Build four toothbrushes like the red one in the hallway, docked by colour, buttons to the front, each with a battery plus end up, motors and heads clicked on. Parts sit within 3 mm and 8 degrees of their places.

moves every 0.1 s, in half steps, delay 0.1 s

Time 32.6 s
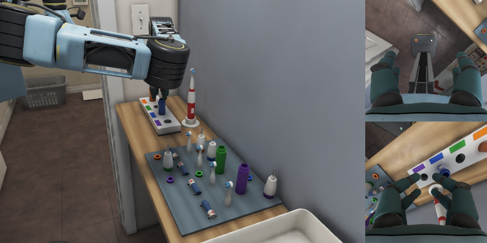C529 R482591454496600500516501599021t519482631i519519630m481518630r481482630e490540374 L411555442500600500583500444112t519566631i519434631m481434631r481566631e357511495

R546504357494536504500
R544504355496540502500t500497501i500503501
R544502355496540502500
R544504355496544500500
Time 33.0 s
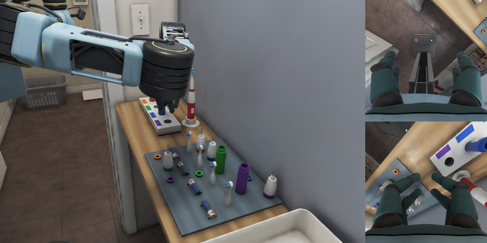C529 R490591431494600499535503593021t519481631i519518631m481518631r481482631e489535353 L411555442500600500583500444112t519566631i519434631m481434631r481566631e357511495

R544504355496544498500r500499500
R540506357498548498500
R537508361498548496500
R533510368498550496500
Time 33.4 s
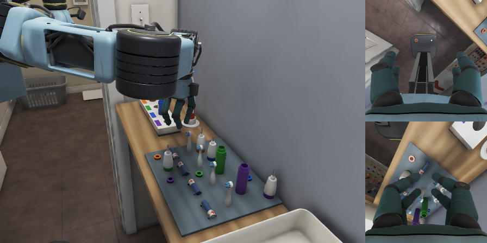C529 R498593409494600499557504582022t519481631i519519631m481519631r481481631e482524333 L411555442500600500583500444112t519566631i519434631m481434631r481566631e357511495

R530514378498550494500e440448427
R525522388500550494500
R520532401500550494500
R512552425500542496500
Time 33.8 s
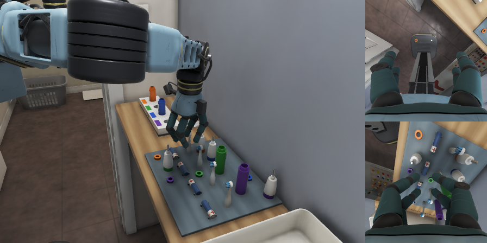C529 R503596390497600501577502563022t519481631i519519631m481519631r481481631e472516323 L411555442500600500583500444112t519566631i519434631m481434631r481566631e357511495

R506572450500534498500
R502578474500520498500
R499574488
R496550494
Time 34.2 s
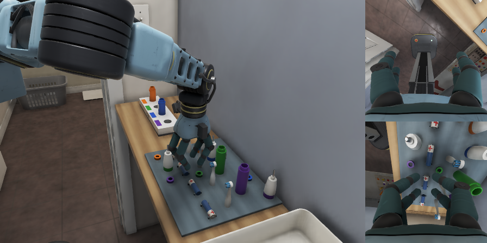C529 R505606382498600501587501549022t519481631i519519631m481519631r481481631e472516323 L411555442500600500583500444112t519566631i519434631m481434631r481566631e357511495

hold
R496508500
hold
R498500500
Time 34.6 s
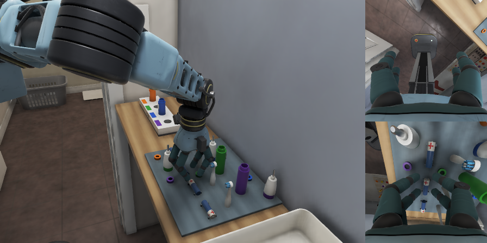C529 R505611382499600501588500548022t519481631i519519631m481519631r481481631e473517323 L411555442500600500583500444112t519566631i519434631m481434631r481566631e357511495

hold
R498502500
R498514500
R498528498500502498500
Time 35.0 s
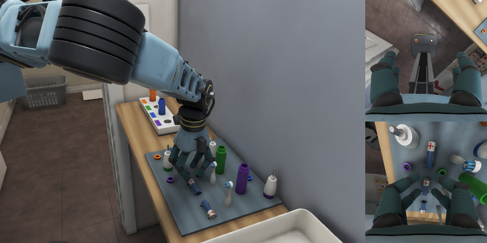C529 R505612382499600501588500548022t519481631i519519631m481519631r481481631e474517324 L411555442500600500583500444112t519566631i519434631m481434631r481566631e357511495

R498536498
R498536500
R496524500500500500500
hold
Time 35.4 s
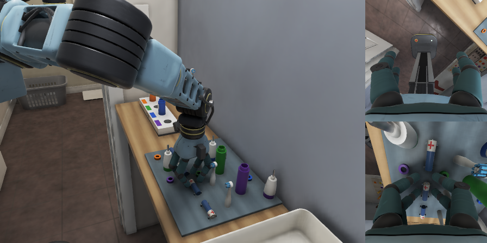C529 R505618382499600501588500548022t519481631i519519631m481519631r481481631e475519325 L411555442500600500583500444112t519566631i519434631m481434631r481566631e357511495

hold
hold
hold
R498500500t500505500i500495500m500495500r500506500
hold
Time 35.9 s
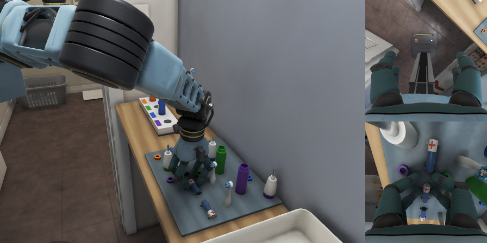C529 R505618382499600501588500548020t519482631i519518631m481518631r481482631e476519326 L411555442500600500583500444112t519566631i519434631m481434631r481566631e357511495

Rt500505500i500495500m500495500
R498500500t500505500i500495500m500495500r500506500
Rt500505500i500495500m500494500r500506500
Rt500505500i500495500m500499500r500501500
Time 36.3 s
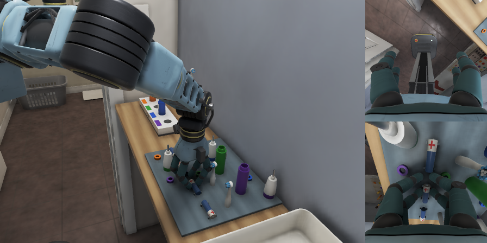C529 R505618382499600501588500548007t519489631i519512631m481514632r481487632e476519326 L411555442500600500583500444112t519566631i519434631m481434631r481566631e357511495

Rt500505500i500495500m500500499r500500499
Rt500505500i500495500
Rt500504500i500495500
Rt500502498i500497498m500494498r500506498
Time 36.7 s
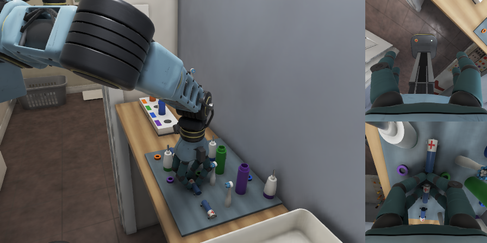C529 R505618382499600501588500548000t519494632i519507632m481514631r481486631e476519326 L411555442500600500583500444112t519566631i519434631m481434631r481566631e357511495

Rt500503498i500495497m500491497r500509497
Rt500503498i500495497
Rt500504498i500494497m500491497r500509497
hold
Rt500504499i500495498
hold
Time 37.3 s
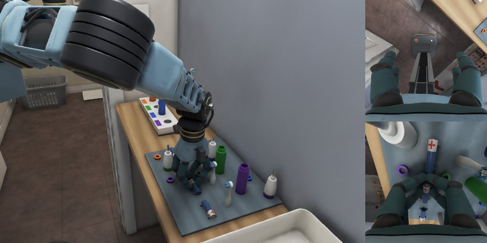C529 R505619382499600501588500548000t519495631i519507631m481513631r481487631e476519326 L411555442500600500583500444112t519566631i519434631m481434631r481566631e357511495

hold
R498498500t500502499i500496499m500493498r500507498
R498494500
R498492500
R498486500i500496498
R496478500
R496460500t500502499
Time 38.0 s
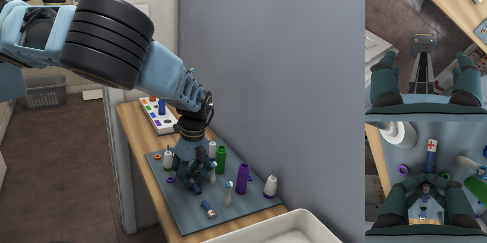C529 R505617382499600501588500548000t519494631i519507631m481513631r481487632e475518325 L411555442500600500583500444112t519566631i519434631m481434631r481566631e357511495

R496436500
R496408506504498500500
R495388514508498501500e466480471
R486390543518494503500
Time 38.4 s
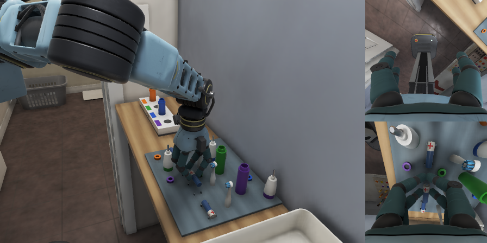C529 R505607382499600502588500548000t519494631i519507631m481513631r481487632e471515322 L411555442500600500583500444112t519566631i519434631m481434631r481566631e357511495

R478404576528490506500
R470426604536486507500
R464440620538484507500i500497499
R460452627540484507500t500502499
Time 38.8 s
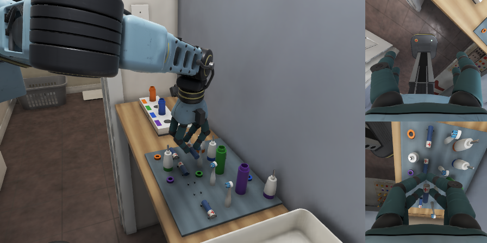C529 R502592394496599516585495552000t519494631i519507631m481513631r481487632e470516321 L411555442500600500583500444112t519566631i519434631m481434631r481566631e357511495

R457460629540486507500
R453468633541488509500
R453476633541488511500i500497498
R453480635543492512500
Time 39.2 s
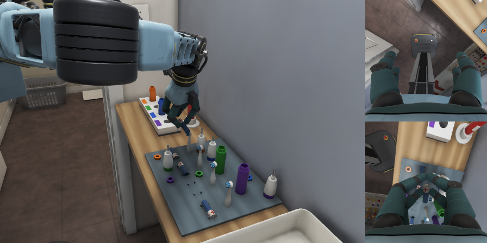C529 R495586415490593536581487557000t519494631i519507631m481513631r481487632e476520325 L411555442500600500583500444112t519566631i519434631m481434631r481566631e357511495

R453484635545494514500
R451488634549500516500
R451492634553504520500
R451496632555508520500
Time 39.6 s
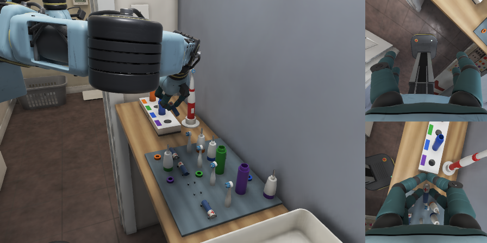C529 R488584436481581556581480555000t519494630i519507630m481513631r481487632e481525333 L411555442500600500583500444112t519566631i519434631m481434631r481566631e357511495

R451498632556514523500
R451500632560520523500
R451504634562524525500
R449504634564530525500
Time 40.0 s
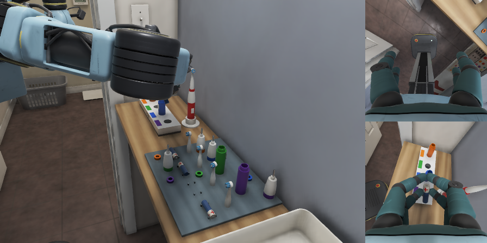C529 R480583458477558578587477543000t519494630i519507630m481513631r481487632e486532342 L411555442500600500583500444112t519566631i519434631m481434631r481566631e357511495

R451504634566536525500
R451504634568542526500e508596603
R453504633566548523500e494610618
R456504625554550522500
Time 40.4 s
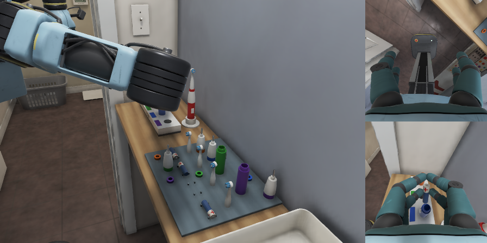C529 R473583480487524596596479518000t519494630i519507630m481513631r481487632e488545358 L411555442500600500583500444112t519566631i519434631m481434631r481566631e357511495

R463506613539548519500
R471514588525538516500
R479522561513528511500
R485520533
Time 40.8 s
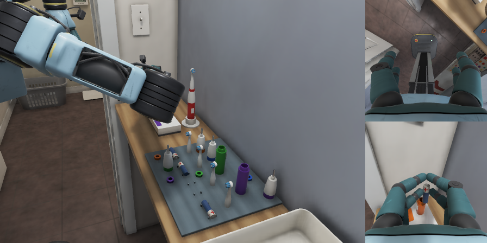C529 R468583497509502600599489492000t519494630i519507630m481513631r481487632e484558374 L411555442500600500583500444112t519566631i519434631m481434631r481566631e357511495

hold
hold
hold
hold
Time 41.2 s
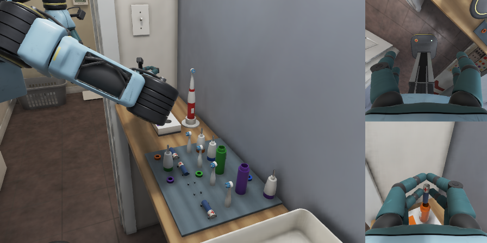C529 R467585500514501599599491486000t519494630i519507630m481513631r481487632e482560377 L411555442500600500583500444112t519566631i519434631m481434631r481566631e357511495

R498500500
R498500500
R498506498502500500500
R500512496504500500500
R500516496
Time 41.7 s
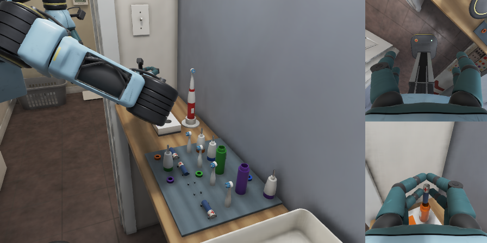C529 R468586500514500599599491486000t519494630i519507630m481513631r481487632e482561377 L411555442500600500583500444112t519566631i519434631m481434631r481566631e357511495

R500516498
R498512500
R498510500
hold
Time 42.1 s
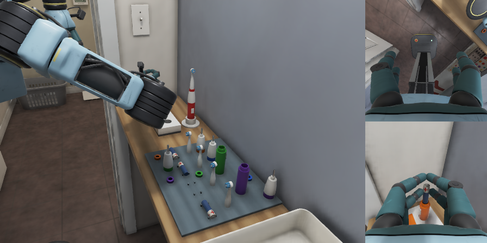C529 R468589500514499599599492486000t519494630i519507630m481513631r481487632e481562377 L411555442500600500583500444112t519566631i519434631m481434631r481566631e357511495

hold
hold
Ri500496499
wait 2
R496510498
R496518498
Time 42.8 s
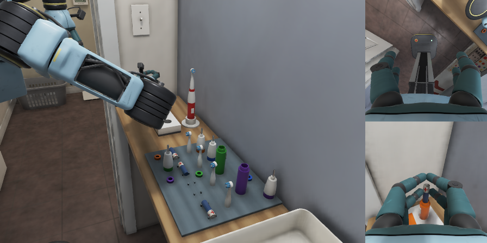C529 R468589500514499599599492486000t519494631i519507631m481513631r481487632e481563377 L411555442500600500583500444112t519566631i519434631m481434631r481566631e357511495

R496524498
R498522500
R498516500
hold
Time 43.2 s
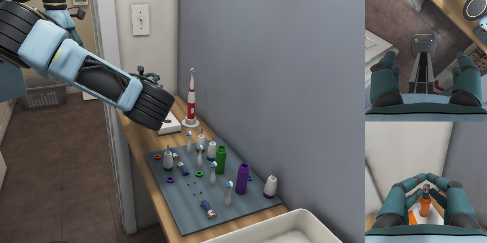C529 R468593500514499599599492486000t519494631i519507631m481513631r481487632e480564377 L411555442500600500583500444112t519566631i519434631m481434631r481566631e357511495

hold
hold
hold
Rm500501500r500499500
hold
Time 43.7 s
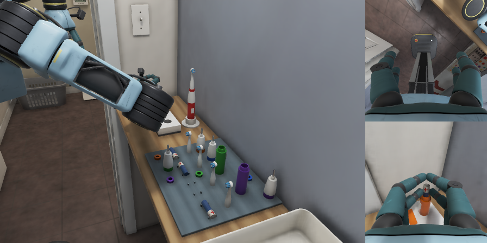C529 R468594500514499599599492486000t519494631i519507631m481513631r481487632e480564377 L411555442500600500583500444112t519566631i519434631m481434631r481566631e357511495

Rm500501500r500499500
Rm500501500r500499500
Rm500501500r500499500
Rm500501500r500499500
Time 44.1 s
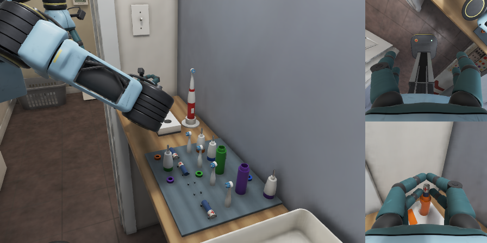C529 R468594500514499599599492486000t519494631i519507631m481515632r481485632e480564377 L411555442500600500583500444112t519566631i519434631m481434631r481566631e357511495

Rm500501500r500499500
Rm500501500r500499500
Rm500501500r500499500
Rm500501500r500499500
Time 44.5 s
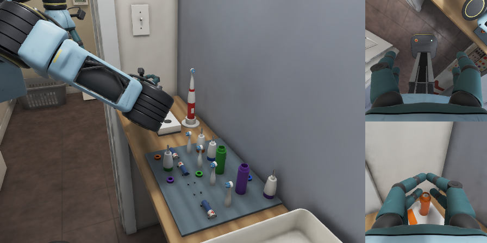C529 R468594500514499599599492486000t519494631i519507631m481517632r481483632e480564377 L411555442500600500583500444112t519566631i519434631m481434631r481566631e357511495

Rm500501500r500499500
Rm500501500r500499500
Rm500501500r500499500
Rm500501500r500499500
R498494500t500490500i500509500m500499499r500501499
R498478496494494500500t500480500i500519500m500509499r500492499
R501460488488484497500t500482501i500518501
R509448463475470488500
R520446431466456479500i500505500
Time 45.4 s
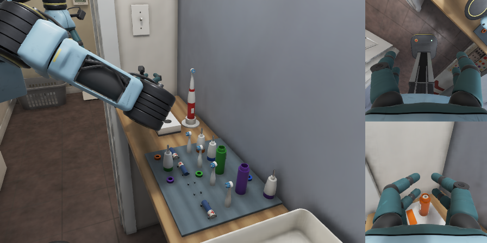C529 R468590499509503600599490491030t519476631i519522631m481524631r481477631e483560374 L411555442500600500583500444112t519566631i519434631m481434631r481566631e357511495

R530456402457450466500t500499500m500501500
R538468383453448458500
R544480375450450454500
R547490371448454452500
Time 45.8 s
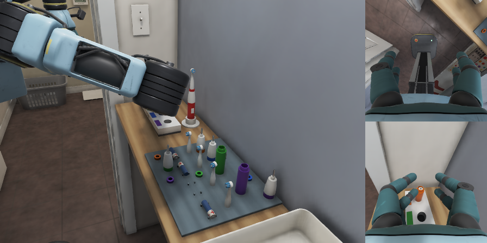C529 R473585485487525596594474520035t519474631i519525631m481526631r481475631e489542359 L412555442500600500583500444112t519566631i519434631m481434631r481566631e357511495

R553500370444458451500
R557506370442460451500
R561510370438460453500
R562510373437460455500
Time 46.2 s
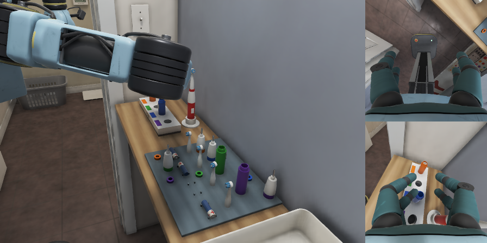C529 R481585465477556580577460550035t519474631i519525631m481526631r481475631e488531346 L411555442500600500583500444112t519566631i519434631m481434631r481566631e357511495

R564512375435458457500
R566512381437456459500
R568510385437452463500
R567510391439448465500
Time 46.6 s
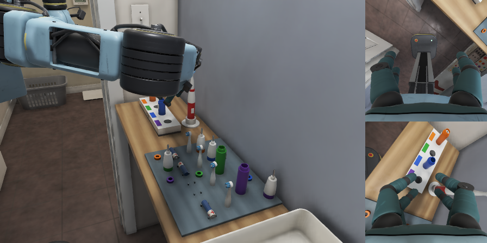C529 R492588445479583552553466577035t519474631i519526631m481526631r481475631e486529343 L411555442500600500583500444112t519566631i519434631m481434631r481566631e357511495

R567510397440444467500
R564510403444440469500
R561510413450436468500
R554514424458436469500
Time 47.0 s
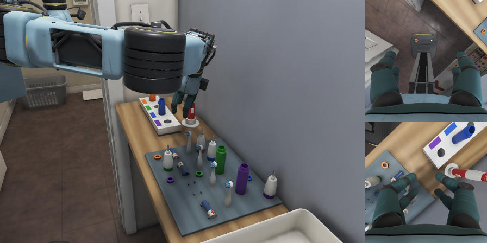C529 R503591428485597519522485596035t519474631i519526631m481526631r481475631e488528346 L411555442500600500583500444112t519566631i519434631m481434631r481566631e357511495

R539522445470444471500
R523528464482458474500
R511522483491474483500
R505512492
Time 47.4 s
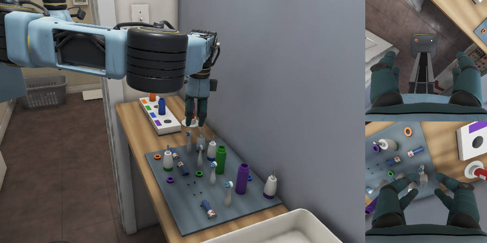C529 R509594420497600501492499600035t519474631i519526631m481526631r481475631e488529346 L411555442500600500583500444112t519566631i519434631m481434631r481566631e357511495

hold
hold
hold
hold
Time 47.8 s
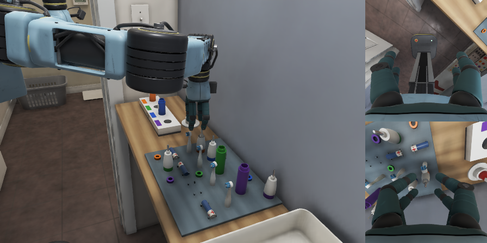C529 R510595419500600500488500599035t519474631i519526631m481526631r481475631e488529346 L411555442500600500583500444112t519566631i519434631m481434631r481566631e357511495

R496518498
R496538496498500498500
R498558496
R498564498
R498558500
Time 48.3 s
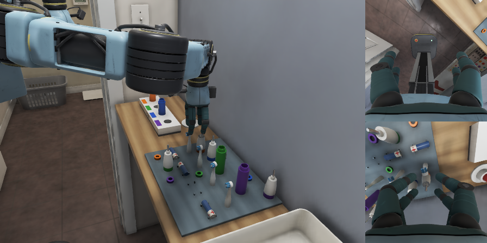C529 R510602418500600499488501599035t519474631i519526631m481526631r481475631e488531347 L411555442500600500583500444112t519566631i519434631m481434631r481566631e357511495

R496546500
R496530498
hold
hold
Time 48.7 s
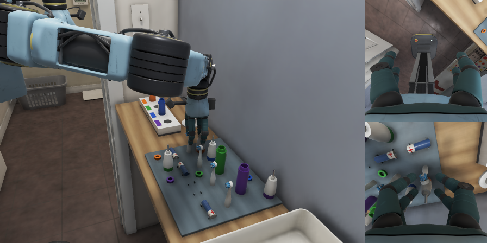C529 R510609419500600499488501599035t519474631i519526631m481526631r481475631e488532348 L411555442500600500583500444112t519566631i519434631m481434631r481566631e357511495

hold
hold
Rm500493500r500509500
Rm500484497r500517496
Rm500480493r500520493
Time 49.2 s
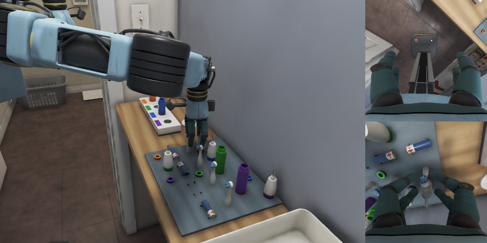C529 R510609418500600499488501599035t519474631i519526631m481523631r481478631e488532348 L411555442500600500583500444112t519566631i519434631m481434631r481566631e357511495

Rm500481492r500519492
Rm500481492r500519492
Rm500481492r500519492
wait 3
R498472500
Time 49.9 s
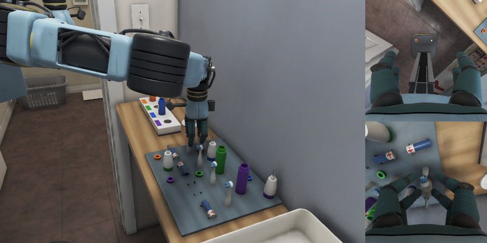C529 R510609418500600499488501599035t519474631i519526631m481517630r481484630e488532348 L411555442500600500583500444112t519566631i519434631m481434631r481566631e357511495

R498444502
R493414511500494500500e502480498
R486400527500486500500e505478510
R475408558500476500500
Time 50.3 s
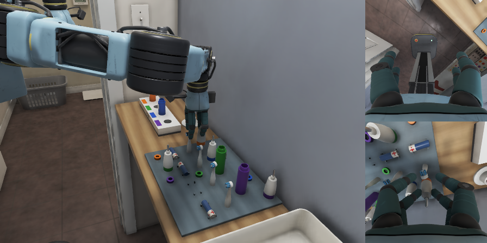C529 R509599420501600500486500599035t519474631i519526631m481517630r481484630e488530348 L411555442500600500583500444112t519566631i519434631m481434631r481566631e357511495

R463428589500470500500
R453450613498466500500
R444464624498466500500
R439470628500468500500
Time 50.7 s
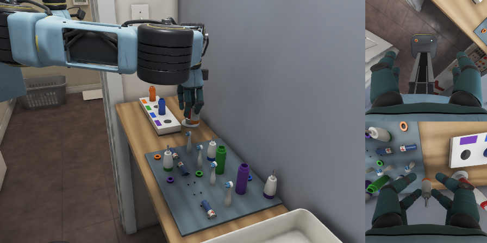C529 R503589436501600499469501595035t519474631i519526631m481517630r481484630e491529360 L411555442500600500583500444112t519566631i519434631m481434631r481566631e357511495

R438476625500470500500e504500619
R436480625500472500500e496496620
R434482625500474498500e488492625
R432484625502476498500
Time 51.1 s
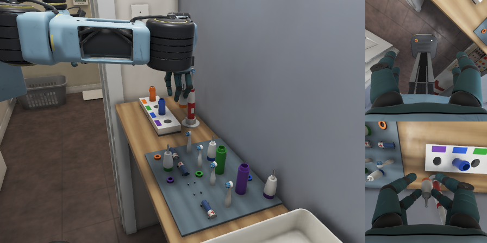C529 R493586455500600498454502589035t519474631i519526631m481517630r481484630e491529380 L411555442500600500583500444112t519566631i519434631m481434631r481566631e357511495

R430482625502478498500
R426484622502480500500
R424484620502480500500
R420486618504482500500
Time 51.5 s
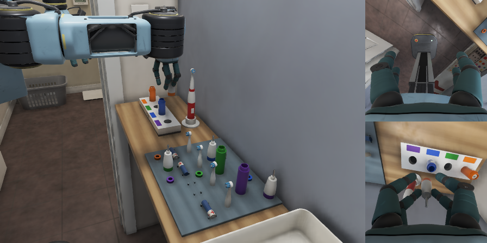C529 R482584475501600498444502583035t519474631i519526631m481517630r481484630e485528399 L411555442500600500583500444112t519566631i519434631m481434631r481566631e357512494

R418488616504482500500
R419492608504484500500
R426496596504484500500
R440510571502488498500e434498569
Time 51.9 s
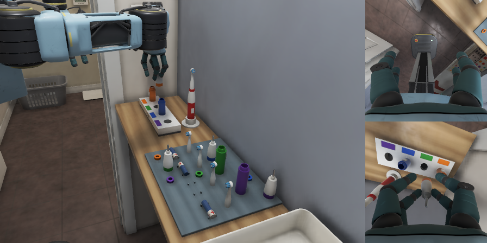C529 R470582493500600499437501577035t519474631i519526631m481517630r481484630e474528416 L411555442500600500583500444112t519566631i519434631m481434631r481566631e358512494

R458522547502490498500
R476522524
hold
R496506502
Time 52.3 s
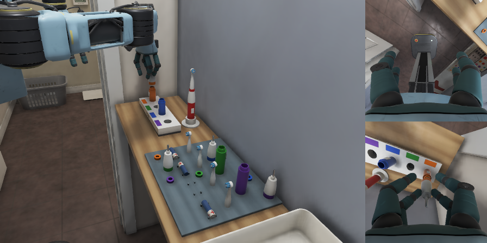C529 R465585499501600500434501575035t519474631i519526631m481517630r481484630e468529422 L411555442500600500583500444112t519566631i519434631m481434631r481566631e358512494

R498502500502500500500
hold
hold
R498504496
R498510496502500500500
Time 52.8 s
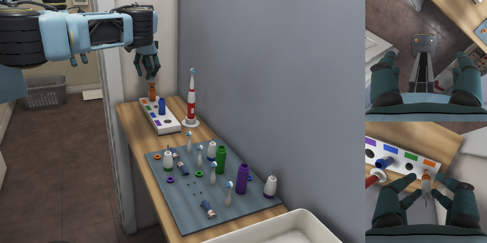C529 R465586499501600500433500575035t519474631i519526631m481517630r481484630e468529422 L411555442500600500583500444112t519566631i519434631m481434631r481566631e357512494

R498516496
R500518496
R500518496
R498516496
